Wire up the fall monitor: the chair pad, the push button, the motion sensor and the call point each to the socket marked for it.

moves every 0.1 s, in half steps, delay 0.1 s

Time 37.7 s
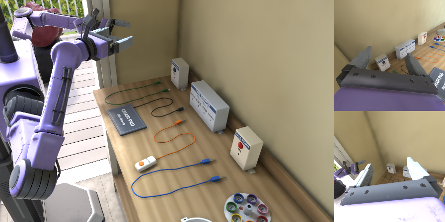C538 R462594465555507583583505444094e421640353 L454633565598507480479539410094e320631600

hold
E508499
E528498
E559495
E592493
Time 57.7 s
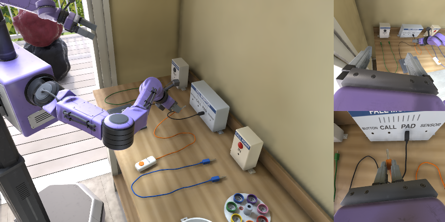C538 R516696501555575535554500416015e468640401 L418630556586550510512500401094e290598574

R510520583501522498500
R518526556501514498500
R516524534
R512514516
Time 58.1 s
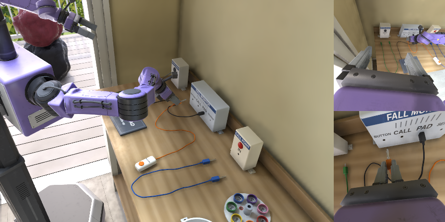C538 R517699516560575526540500408015e476633422 L418630556586550510512500401094e290598574

hold
hold
hold
R506500502
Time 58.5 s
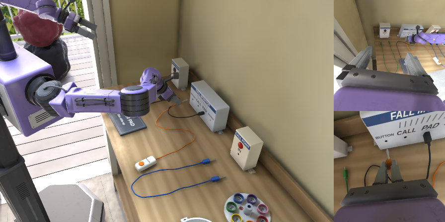C538 R518700519561575526539500408015e476633425 L418630556586550510512500401094e290598574

R515500505499500502500
R526500510
R534500513
R531500514
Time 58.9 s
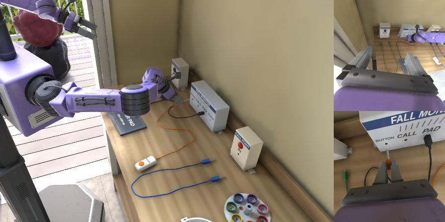C538 R521700520560576526539500408015e477633426 L418630556586550510512500401094e290598574

R526500512
R520498508
R515498507
hold
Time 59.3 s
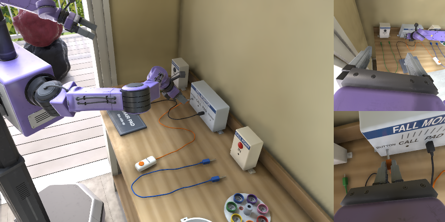C538 R525701521560576525539500408015e477632429 L418630556586550510512500401094e290598574

hold
hold
R502498501
R495498496
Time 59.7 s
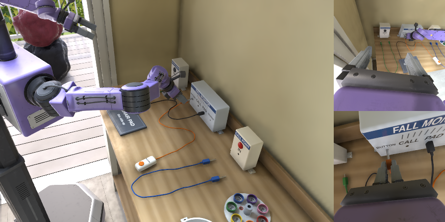C538 R525701521559577525539500408015e477632430 L418630556586550510512500401094e290598574

R491500495499500504500
R491502495495500511500
R498498499494500513500
R507498504495500509500
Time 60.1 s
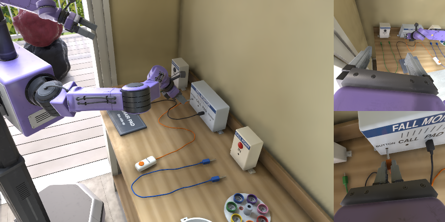C538 R524701521557579524539500408015e477632429 L418630556586550510512500401094e290598574

R515498507
R517500507499500502500
hold
hold
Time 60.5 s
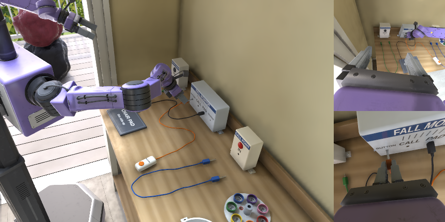C538 R526701522554581523539500408015e477632431 L418630556586550510512500401094e290598574

hold
hold
R508498502
R515498507
R520498508
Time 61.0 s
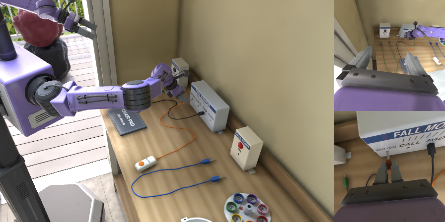C538 R527701522554581523539500408015e477632432 L418630556586550510512500401094e290598574

R528498511501500496500
R536500513
R538504514502500494500
R536504513
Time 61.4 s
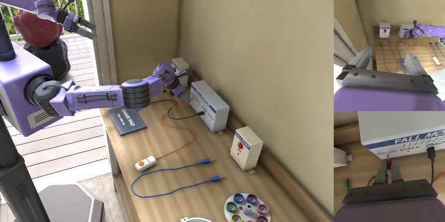C538 R529700523554581523539500408015e477632434 L418630555586550510512500401094e290598574

R538506514
hold
hold
R519506506504500495500
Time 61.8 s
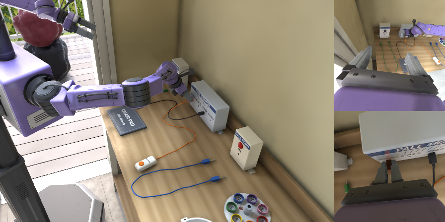C538 R532700524554581523539500408015e477632436 L417630555586550510512500401094e290598574

hold
hold
R513506504501500496500
R508506502
R503508499501500498500
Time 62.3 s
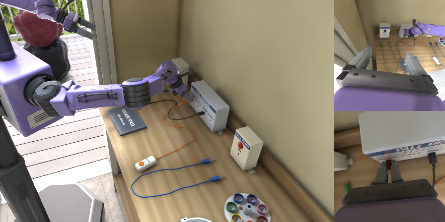C538 R532700524554581523539500408015e478632436 L417630555586550510512500401094e290598574

R499508497
R497508497
hold
hold
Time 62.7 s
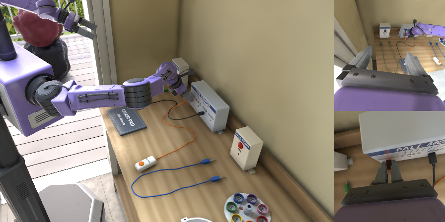C538 R532700524555580523539500408015e478632435 L418630556586550510512500401094e290598574

hold
R496508499499500502525
hold
hold
hold
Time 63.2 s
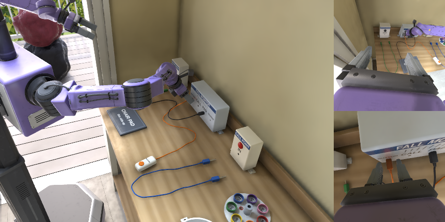C538 R532701524554581523539500408040e477632435 L418630556586550510512500401094e290598574

R497494497
R491484495
R480462492
R466438489
R449424503501500498500
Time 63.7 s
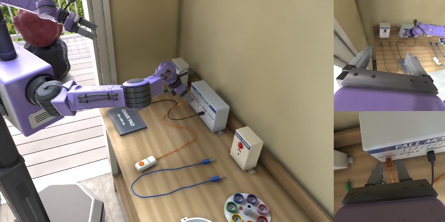C538 R530698524554581523539500408040e477631433 L418630556586550510512500401094e290598574

R434428532501498496500
R427446567502498494500
R427468594502496494500
R428486610502496494500
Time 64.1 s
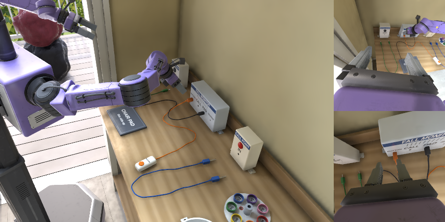C538 R520686527556579524540500408040e476626433 L418630555586550510512500401094e290598574

R429498612502496494500
R429506612504496493500
R430514610504496493500
R430522610504494493500
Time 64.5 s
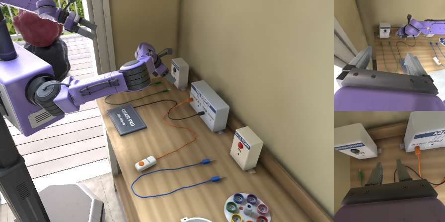C538 R508685547558577526542500409040e475622451 L418630556586550510512500401094e290598574

R432528611504494493500
R433532607504494493500
R438532598504496493500
R448528580
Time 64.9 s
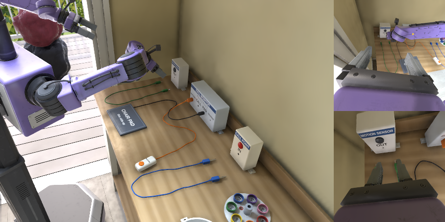C538 R496689566560574530544500410040e469625469 L418630556586550510512500401094e290598574

R463520558503498497500
R479512535
R491506516501498498500
hold
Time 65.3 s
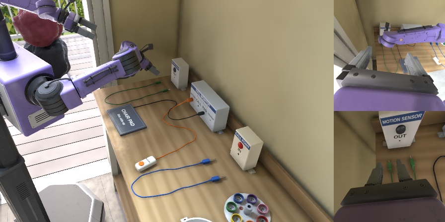C538 R488693578562572531545500411040e464628481 L418630556586550510512500401094e290598574

hold
hold
R504508501
R508522502
R513544506500498500500
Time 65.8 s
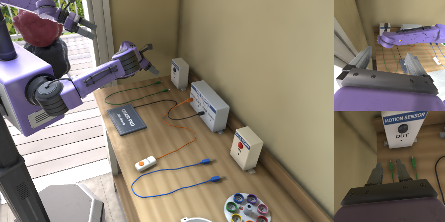C538 R488694579562572532546500411040e463629482 L418630556586550510512500401094e290598574

R517562507
R514568509
R509566505
R503552503
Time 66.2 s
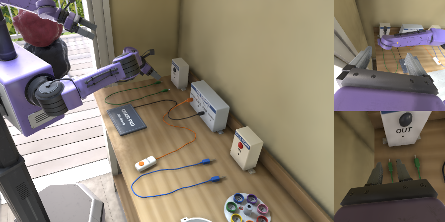C538 R490703580562572532546500411040e463634484 L418630556586550510512500401094e290598574

R502538501
R500520500
hold
hold
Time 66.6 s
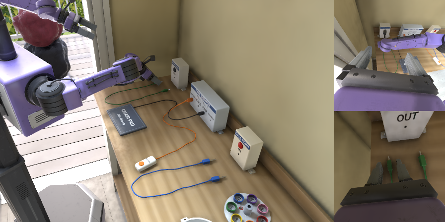C538 R491711580562572532546500411040e462639485 L418630556586550510512500401094e290598574

hold
R500500500500500500460
hold
hold
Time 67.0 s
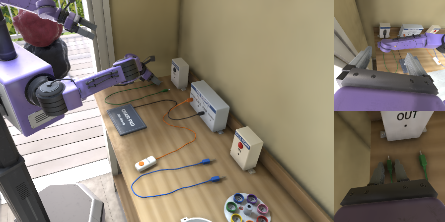C538 R491711580562572532546500411016e462639485 L418630556586550510512500401094e290598574

hold
R500494500
R500482500
R506464495
R512448487500502500500
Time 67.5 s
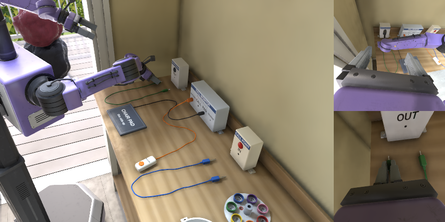C538 R491710580562572532546500411012e462639485 L418630556586550510512500401094e290598574

R525446474500506500500
R537456461500510500500
R543474457500512500500
R539490462500512500500
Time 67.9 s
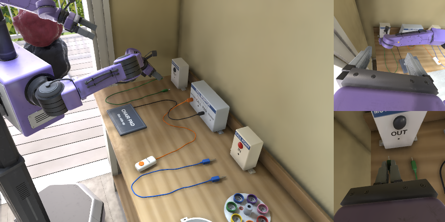C538 R494701577563572531544500410012e465633481 L418630556586550510512500401094e290598574

R527496475
hold
hold
hold
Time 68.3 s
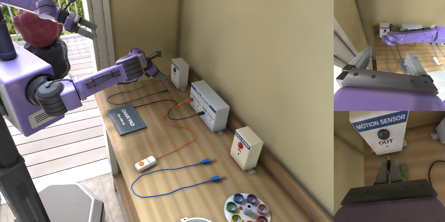C538 R500700571564572527539500408012e467632477 L418630556586550510512500401094e290598574

R508500502
R517500507
R527500513
R533500515
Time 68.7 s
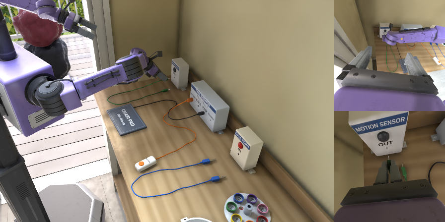C538 R502700572564572527539500408012e467632478 L418630556586550510512500401094e290598574

R533500515
R528500511
R520500508
R515498507
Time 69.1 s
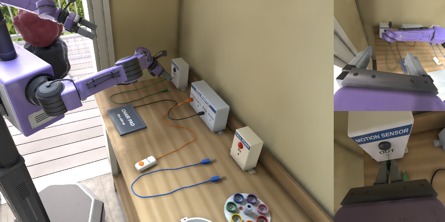C538 R507700574564572527539500408012e466635480 L418630556586550510512500401094e290598574

R509498505
hold
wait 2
R508500502
R513500504
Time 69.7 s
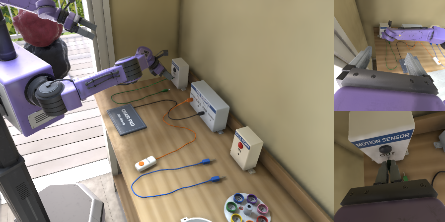C538 R508700575564572527539500408012e465635480 L418630556586550510512500401094e290598574

R518500508501500498500
R520500508501500496500
R522500509
R524500510
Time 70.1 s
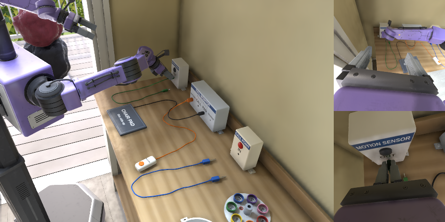C538 R510700576564572527539500408012e465636481 L418630556586550510512500401094e290598574

R520500508
hold
hold
hold
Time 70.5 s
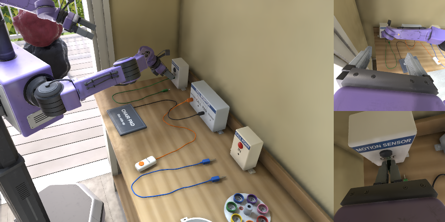C538 R510700576564572527539499408012e464637482 L417630555586550510512500401094e290598574

R513500504
R508500502
R502500501503500499500
R496500499
hold
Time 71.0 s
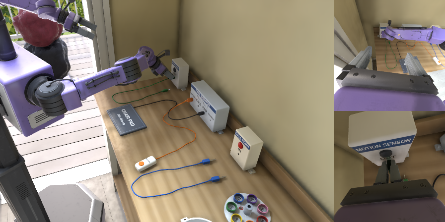C538 R510700576564572527539500408012e465636481 L418630556586550510512500401094e290598574

R496500499500500500500
hold
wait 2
R496500499499500502528
hold
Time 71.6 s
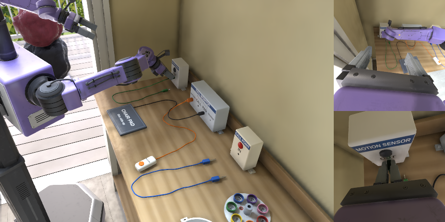C538 R510700576564571527539500408012e465636481 L418630556586550510512500401094e290598574

hold
hold
R499496497
R495488496
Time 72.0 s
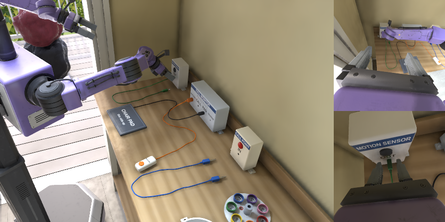C538 R510700576564572527539500408040e465636481 L418630556586550510512500401094e290598574

R485470493
R473450487
R462442474500498500500
R452450452499496502500
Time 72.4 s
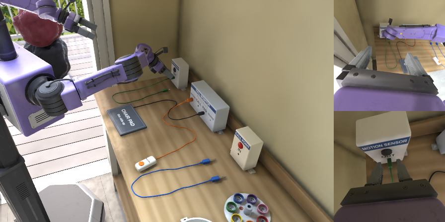C538 R506693574564572528539500408040e466631478 L418630556586550510512500401094e290598574

R454474433497494503500
R462504425496492505500
R476522436496492505500
R486528452499494504500
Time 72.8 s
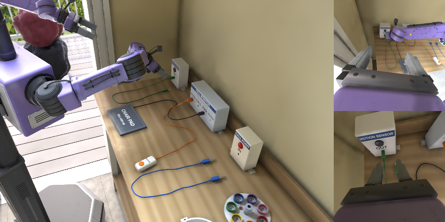C538 R499691563562573529543500410040e470625469 L418630556586550510512500401094e290598574

R492518472499496502500
R496510486
hold
hold
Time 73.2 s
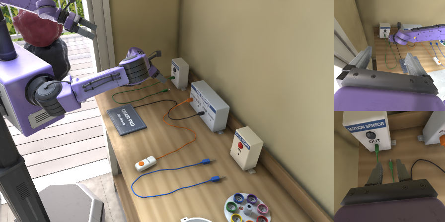C538 R498694559560574530545500411040e472626463 L418630556586550510512500401094e290598574

hold
R502510501
R505522504
R510544507500498500500
R516560509
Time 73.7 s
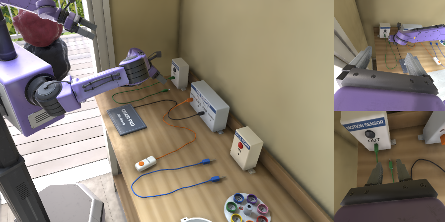C538 R498695559560574530545500411040e472626463 L418630556586550510512500401094e290598574

R515570507
R511566505500498500500
R503552503
R502536501
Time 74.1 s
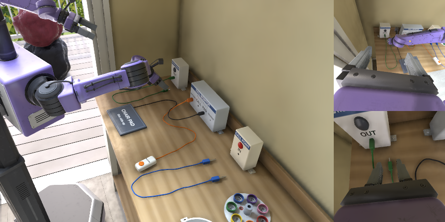C538 R501706560560574531546500411040e472632466 L418630556586550510512500401094e290598574

R498520499
hold
R500502500
hold
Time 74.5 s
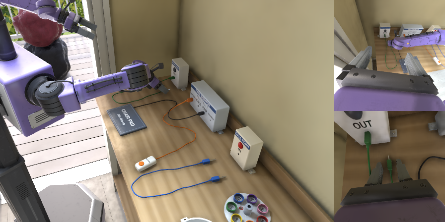C538 R501711560560574531546500411040e472635467 L418630556586550510512500401094e290598574

hold
R500500500500500500460
hold
hold
hold
